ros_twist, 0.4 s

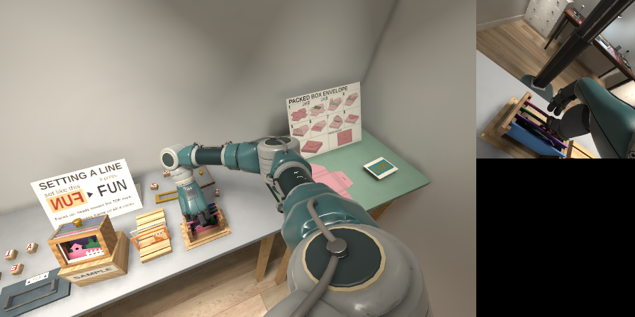R 446 -257 116, -6 0 -100, -94 35 5, 6, tips 15 37 124, 24 58 125, 7 58 126, -10 42 57, -22 42 52. Base. Camera 108 -64 776, 47 -51 -72, -74 -68 0

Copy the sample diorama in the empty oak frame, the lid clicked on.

twist: {linear: {x: 0.012, y: 0.010, z: 0.057}, angular: {x: -0.04, y: 0.05, z: -0.44}}
gripper: {position: 0.017}
thumb: {thumb_x: -0.002, thumb_y: -0.014, thumb_z: 0.001}
index: {index_x: 0.000, index_y: 0.006, index_z: 0.000}
middle: {middle_x: 0.000, middle_y: 0.009, middle_z: 0.000}
ring: {ring_x: 0.000, ring_y: -0.006, ring_z: 0.016}
little: {little_x: 0.000, little_y: -0.006, little_z: 0.014}
cmd_vel: {linear: {x: 0.000, y: 0.000}, angular: {z: 0.000}}
